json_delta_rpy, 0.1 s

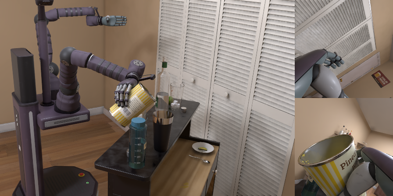R 87 -899 205, -29 -52 -80, -69 -47 56, 104, tips 17 -16 140, 21 102 140, 4 103 141, -13 101 136, -27 95 121. L 493 37 456, -8 -99 10, -100 8 -4, 114, tips 15 24 137, 21 -109 141, 4 -109 141, -13 -110 136, -28 -111 118. Camera -572 -2038 742, 51 78 -35, 85 -53 5

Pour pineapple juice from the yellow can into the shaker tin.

{"right": {"position": {"x": -8.9, "y": 3.0, "z": -2.3}, "rotation": {"roll": -1.3, "pitch": -3.3, "yaw": 0.2}, "grip": 0.77}, "left": {"position": {"x": -0.4, "y": 0.1, "z": 0.1}}}
